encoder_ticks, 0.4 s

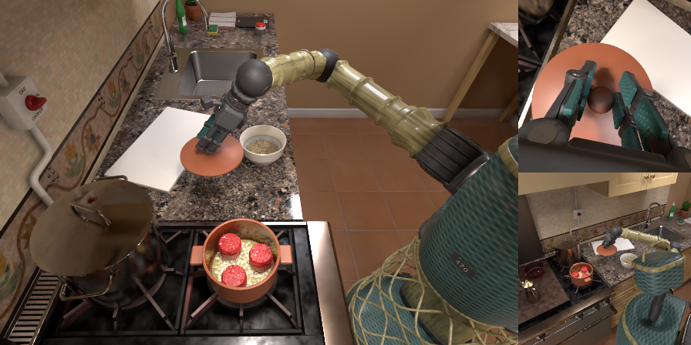R joints 126 85 76 120 75 87 53, 650 -549 1102, 54 -21 -82, -35 -94 0, 32. Torso joints 554. Base. Camera 784 81 1638, -29 -62 -72, -91 41 1
3482,3016,2915,3413,2897,3042,2654,32,554,0,0,2048

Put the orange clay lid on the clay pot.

3452,2951,2945,3461,2926,3035,2721,23,554,0,0,2048
